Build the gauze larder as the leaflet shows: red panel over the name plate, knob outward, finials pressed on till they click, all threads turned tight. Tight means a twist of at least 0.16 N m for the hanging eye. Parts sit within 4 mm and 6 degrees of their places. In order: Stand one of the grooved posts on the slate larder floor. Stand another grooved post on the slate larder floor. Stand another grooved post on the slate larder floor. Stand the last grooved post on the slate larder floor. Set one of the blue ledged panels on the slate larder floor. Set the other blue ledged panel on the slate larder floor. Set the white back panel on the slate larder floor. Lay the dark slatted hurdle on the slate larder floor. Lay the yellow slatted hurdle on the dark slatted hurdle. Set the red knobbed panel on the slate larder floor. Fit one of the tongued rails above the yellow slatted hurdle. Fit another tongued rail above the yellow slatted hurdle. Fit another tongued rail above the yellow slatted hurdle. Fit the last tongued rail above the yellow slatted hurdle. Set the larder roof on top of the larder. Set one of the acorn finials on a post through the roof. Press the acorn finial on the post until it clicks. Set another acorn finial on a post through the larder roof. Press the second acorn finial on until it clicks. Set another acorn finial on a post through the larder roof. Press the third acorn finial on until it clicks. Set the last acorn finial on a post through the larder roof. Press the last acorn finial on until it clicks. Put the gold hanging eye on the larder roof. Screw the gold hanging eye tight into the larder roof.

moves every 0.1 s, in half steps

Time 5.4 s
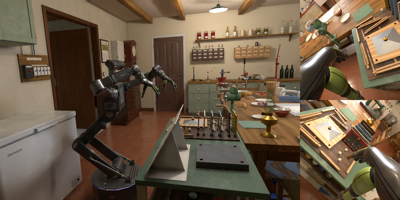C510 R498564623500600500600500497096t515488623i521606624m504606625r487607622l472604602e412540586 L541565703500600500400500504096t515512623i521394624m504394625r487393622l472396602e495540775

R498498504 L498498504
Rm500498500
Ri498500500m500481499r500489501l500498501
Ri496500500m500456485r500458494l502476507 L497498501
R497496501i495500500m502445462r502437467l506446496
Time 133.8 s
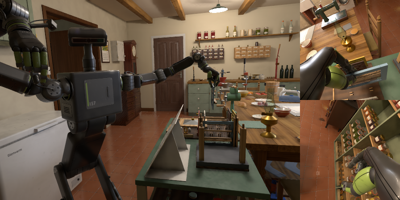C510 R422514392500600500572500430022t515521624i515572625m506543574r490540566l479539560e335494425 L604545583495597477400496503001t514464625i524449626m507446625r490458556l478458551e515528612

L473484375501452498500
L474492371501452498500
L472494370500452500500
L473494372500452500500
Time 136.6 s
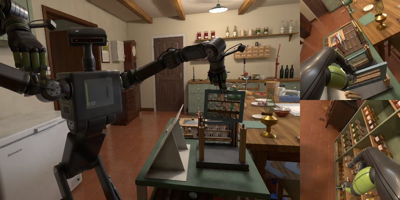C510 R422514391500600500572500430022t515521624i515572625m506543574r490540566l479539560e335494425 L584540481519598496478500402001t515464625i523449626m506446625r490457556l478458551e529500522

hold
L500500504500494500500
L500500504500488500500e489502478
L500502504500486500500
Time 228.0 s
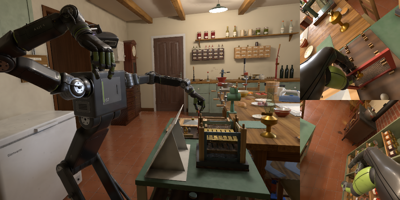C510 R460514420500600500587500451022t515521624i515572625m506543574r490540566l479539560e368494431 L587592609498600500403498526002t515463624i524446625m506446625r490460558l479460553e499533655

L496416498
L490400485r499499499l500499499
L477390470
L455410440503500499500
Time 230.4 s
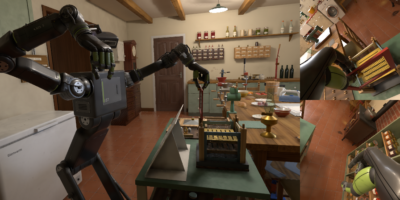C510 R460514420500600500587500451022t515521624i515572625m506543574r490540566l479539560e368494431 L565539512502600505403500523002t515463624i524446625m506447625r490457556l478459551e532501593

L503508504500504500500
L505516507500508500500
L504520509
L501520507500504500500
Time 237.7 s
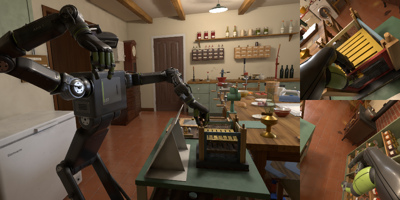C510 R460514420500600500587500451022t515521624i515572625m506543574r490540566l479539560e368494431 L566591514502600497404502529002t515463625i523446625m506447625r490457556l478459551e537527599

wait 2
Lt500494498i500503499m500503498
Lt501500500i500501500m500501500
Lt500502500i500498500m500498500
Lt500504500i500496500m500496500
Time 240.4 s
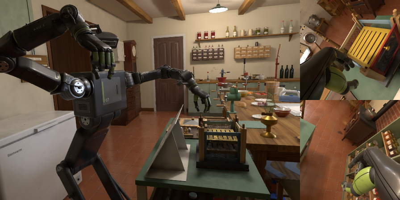C510 R460514420500600500587500451022t515521624i515572625m506543574r490540566l479539560e368494431 L574575541507600505429502571030t515475625i523431626m506431625r490460566l478461559e527522625

L499522617510566490500
L478524613508568489500
L457522606507568486500
L436522604506568485500
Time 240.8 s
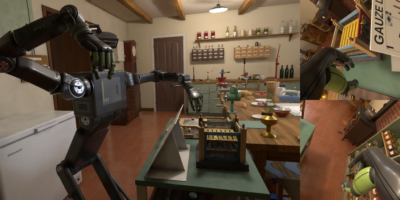C510 R460514420500600500587500451022t515521624i515572625m506543574r490540566l479539560e368494431 L568581565519598504471502596030t515475625i523431626m506431625r490460566l478461559e512529645

L421528598505568487500
L415542591504564488500
L420562578501556489500
L436590561500544491500e438516528
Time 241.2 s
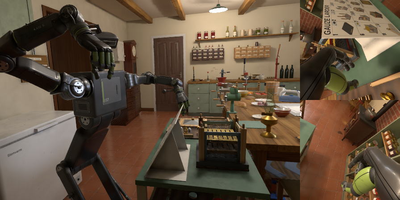C510 R460514420500600500587500451022t515521624i515572625m506543574r490540566l479539560e368494431 L554589581528596496510501600030t515475625i523431626m506431625r490460566l478461559e492534658

L455606542501532494500e471510512
L477612522501518498500e506502497
L491604509e527500487
L499580502503502499500e533498486
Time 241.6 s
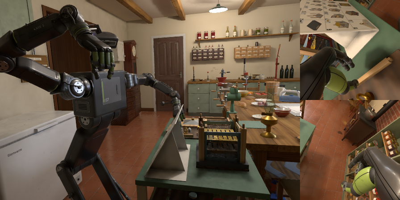C510 R460514420500600500587500451022t515521624i515572625m506543574r490540566l479539560e368494431 L548614587530595492525501597030t515475625i523431626m506431625r490460566l478461559e491535659

L499548502e524496490
L497522501
hold
hold
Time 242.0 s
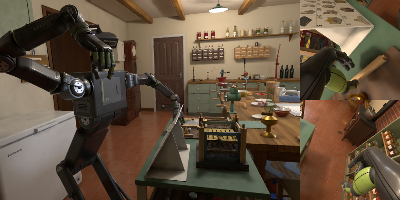C510 R460514420500600500587500451022t515521624i515572625m506543574r490540566l479539560e368494431 L548619587530595493525500597030t515475625i523431626m506431625r490460566l478461559e495535657

hold
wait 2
L500498496
hold
L500498496
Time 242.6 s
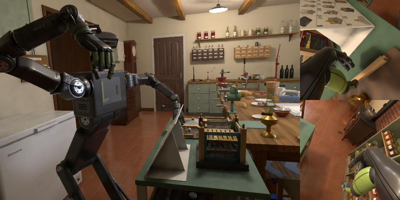C510 R460514420500600500587500451022t515521624i515572625m506543574r490540566l479539560e368494431 L548619587530595493525500597030t515475625i523431626m506431625r490460566l478461559e495535657

hold
hold
L499502502
L501520503497502501500
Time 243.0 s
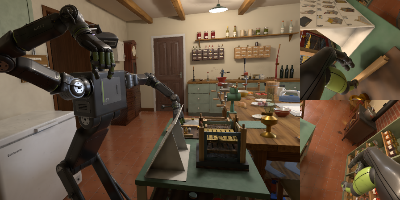C510 R460514420500600500587500451022t515521624i515572625m506543574r490540566l479539560e368494431 L548619587530595493525500597030t515475625i523431626m506431625r490460566l478461559e495535657

L500538504
L500544504
L501540503
L500524500
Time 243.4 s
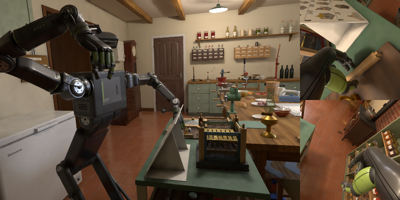C510 R460514420500600500587500451022t515521624i515572625m506543574r490540566l479539560e368494431 L548628587529595491526501597030t515475625i523431626m506431625r490460566l478461559e500535654

hold
hold
hold
hold
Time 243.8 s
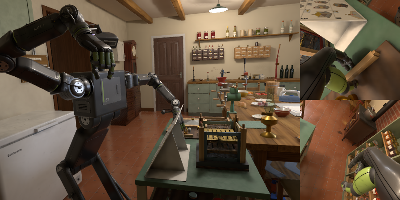C510 R460514420500600500587500451022t515521624i515572625m506543574r490540566l479539560e368494431 L548629587530595491526501597030t515475625i523431626m506431625r490460566l478461559e501535654

Lt500493500i500506500m500505500
hold
Lt500493500i500506500m500505500
Lt500495500i500506500m500505500
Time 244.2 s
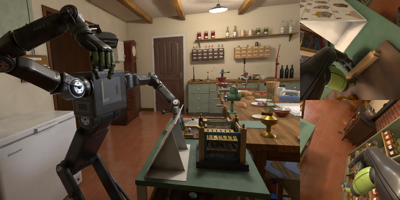C510 R460514420500600500587500451022t515521624i515572625m506543574r490540566l479539560e368494431 L548629587530595491526501597017t515468625i524437626m506436626r490460566l478461559e501535654

Lt500498499i500502499m500501499
Lt500493498i500504499m500504499l501500499
Lt500499500i500502500m500503500l501500500
Lt500497500i500502500m500501500
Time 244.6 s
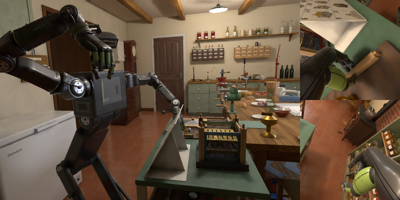C510 R460514420500600500587500451022t515521624i515572625m506543574r490540566l479539560e368494431 L548629587530595491526501597012t515466625i524440626m506439625r490460566l479461559e501535654

Lt501492498i499505499m500503499r500499498l500500499
Lt501489496i499505498m500503498r500500497l500500497
Lt501493498i499504499m500502499
L500496500t500495499m500503499r500500497l501500497
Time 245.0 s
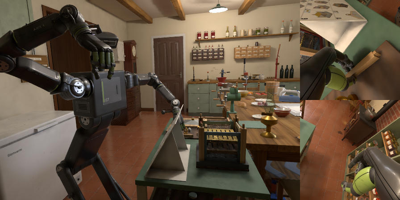C510 R460514420500600500587500451022t515521624i515572625m506543574r490540566l479539560e368494431 L548629587530595491526501597011t515465624i523440626m506439625r490460563l479461556e501535654

L498476499t500496499r500500497
L498452499m500502500r500499498l500499498
L500432500t501496499i500503499
L500416500t501497499i500502499
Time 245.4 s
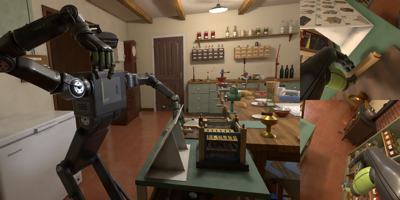C510 R460514420500600500587500451022t515521624i515572625m506543574r490540566l479539560e368494431 L548618587530595491526501597011t515466624i524440626m506439625r490459560l479460554e496535657

L500396500m500501499r499499501l500500501
L501380498t500498500i500501500r500500502l500501502
L506376492r500500502
L515378481500500500500t500496499i500502500m500501500r500500502l501500502
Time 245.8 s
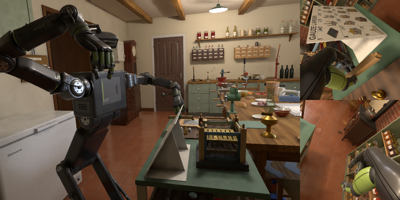C510 R460514420500600500587500451022t515521624i515572625m506543574r490540566l479539560e368494431 L549593586530595491526501597012t515466625i524440626m506439625r490459562l478461556e488534660

L532392461t500497499
L551408439
L567434420500500500500
L576456409t501498499
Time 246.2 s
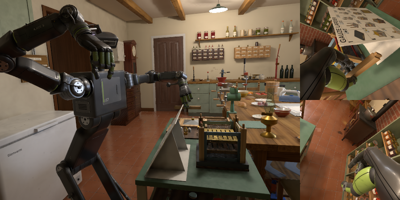C510 R460514420500600500587500451022t515521624i515572625m506543574r490540566l479539560e368494431 L558576575530595491526501597012t515466625i524440626m506439625r490459563l479460557e500532654

L578472403499498497500r500500501l500501501
L576480400
L569482396t500498500e580476413
L561480390500500496500t500497500
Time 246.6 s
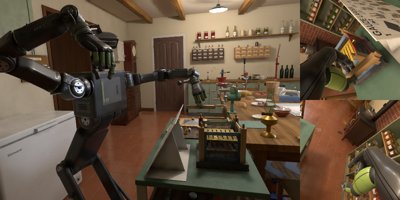C510 R460514420500600500587500451022t515521624i515572625m506543574r490540566l479539560e368494431 L576571550530595491525501597012t515467625i524441626m506439625r490459564l479461558e520527637

L550478388
L540480383500498496500
L527480381
L516480377e537482395
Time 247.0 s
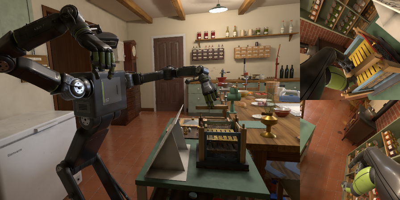C510 R460514420500600500587500451022t515521624i515572625m506543574r490540566l479539560e368494431 L584567525532594492524500597012t515466625i524440626m506439625r490459564l479461558e532524615

L504480378497498496500t500498499e529482398
L498480376498498495500e519478397
L493482376
L490484379
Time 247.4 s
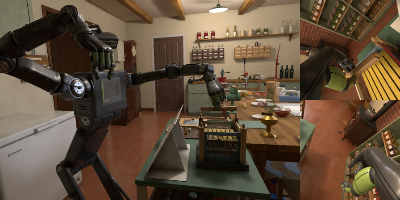C510 R460514420500600500587500451022t515521624i515572625m506543574r490540566l479539560e368495431 L584563498533594492523500597012t515467625i524441626m506439625r490459564l479461558e537520592

L490500391
L492520408499498497500m500500499r500500501
L495536445
L499542481e499518481
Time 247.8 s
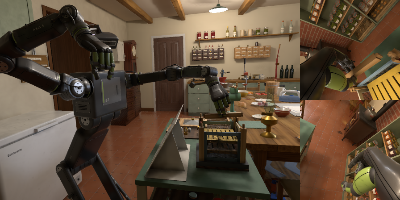C510 R460514419500600500587500451022t515521624i515572625m506543574r490540566l479539560e368494431 L582567481534594492522500597012t515467624i524441626m506439625r490459565l479461558e536522573

L501528503t501497499m500501500e501512498
Lt501495499r500500499e501506498
Li499502499m500502500r500500498l500499499
Ll500499498
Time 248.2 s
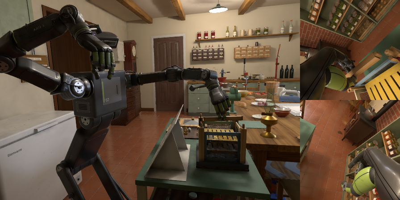C510 R460514420500600500587500451022t515521624i515572625m506543574r490540566l479539560e368494431 L582571481534594492522500597011t515466624i524440626m506439625r490459564l479460558e537523573

Lr500500498
L499498502t500497499
L500498504
L499498506t500498500m500501500l501500501
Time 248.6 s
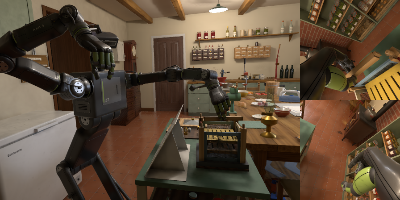C510 R460514420500600500587500451022t515521624i515572625m506543574r490540566l479539560e368494431 L582571481534594492522500597011t515466624i523440626m506439625r490459562l478460556e536523573

L499498506r500500501
Lt501497499
Lt501497499
hold
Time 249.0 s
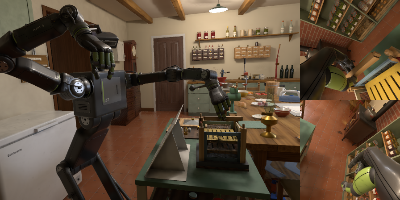C510 R460514420500600500587500451022t515521624i515572625m506543574r490540566l479539560e368494431 L582571481534594492522500597012t515466625i523440626m506439626r490459563l479460557e537523574

L498502504499498497500i500501500
L494506503499492493500t500498500r500500501
L494512503498492492500l500501501
L496520503
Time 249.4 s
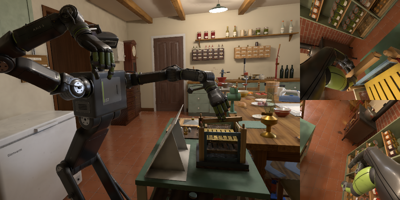C510 R460514420500600500587500451022t515521624i515572625m506543574r490540566l479539560e368494431 L582573481539592492518500598012t515467625i524440626m506439626r490459564l479461558e537523575

L498526504m500500499
L499522502
L501514503e500504496
Lr500500501e499500497
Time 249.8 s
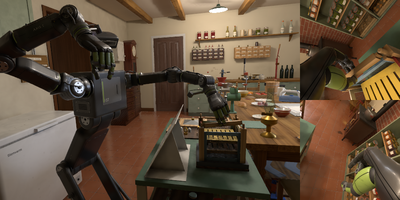C510 R460514420500600500587500451022t515521624i515572625m506543574r490540566l479539560e368494431 L582578481539592493518500598012t515466625i524440626m506439625r490459564l479461558e537525575

L498498504m500501500
hold
hold
hold
L499494502
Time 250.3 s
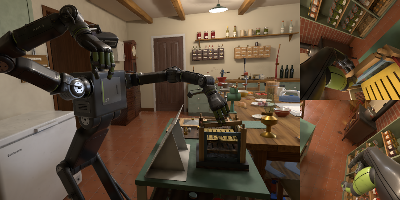C510 R460514420500600500587500451022t515521624i515572625m506543574r490540566l479539560e368494431 L582578481539592492518500598012t515466625i524440626m506439625r490459565l479461558e537525576

L499492502499498502500
L499494502500498504500
L500498504502500505500
L500502504502500505500
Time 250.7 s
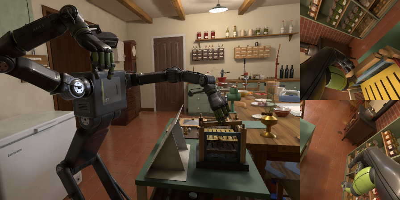C510 R460514420500600500587500451022t515521624i515572625m506543574r490540566l479539560e368494431 L582577481536593493518500598012t515466625i524440626m506439625r490459565l479461558e537525575

L501502503502498505500
L498502504
hold
hold
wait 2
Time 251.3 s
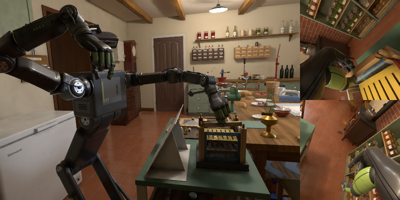C510 R460514420500600500587500451022t515521624i515572625m506543574r490540566l479539560e368494431 L582578481534594494517500599012t515466625i524440626m506439625r490459565l479461558e537525574

L501502503500502500500
L501506503
L497508501
L496506503
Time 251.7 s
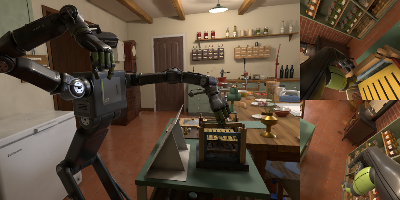C510 R460514420500600500587500451022t515521624i515572625m506543574r490540566l479539560e368494431 L582579481534594494518500598012t515466625i524440626m506439625r490459565l479461558e537526573

L495504504
hold
hold
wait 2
L499500502
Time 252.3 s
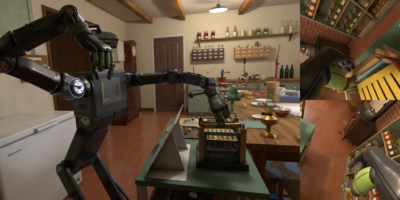C510 R460514420500600500587500451022t515521624i515572625m506543574r490540566l479539560e368494431 L582580481534594494518500598012t515466625i524440626m506439625r490459565l479461558e537527574

L499504502
L499506502
L498506504
hold
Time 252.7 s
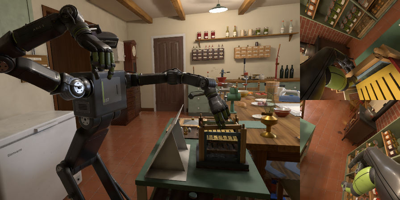C510 R460514420500600500587500451022t515521624i515572625m506543574r490540566l479539560e368494431 L582582481534594494518500598012t515466625i524440626m506439625r490459565l479461558e537528574

hold
hold
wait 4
L500504504498500504500
L500510504499500506500
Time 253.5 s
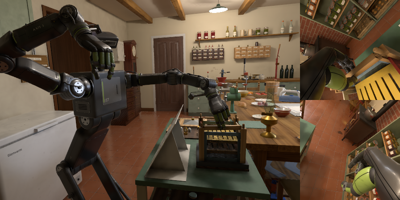C510 R460514420500600500587500451022t515521624i515572625m506543574r490540566l479539560e368494431 L582583481532594494518501598012t515466625i524440626m506439625r490459565l479461558e537528574

L501514503499502506500
L500512500499502506500
L499510502
hold
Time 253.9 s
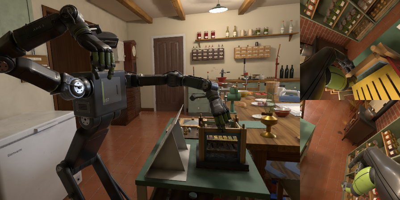C510 R460514420500600500587500451022t515521624i515572625m506543574r490540566l479539560e368494431 L582585481529595493518501598012t515466625i524440626m506439625r490459565l479461558e537531572

hold
L500498504
Lt500499499
Lt500499500i500501500
Lt500501500i500499500m500499500
Lt500503500i500496500m500496500
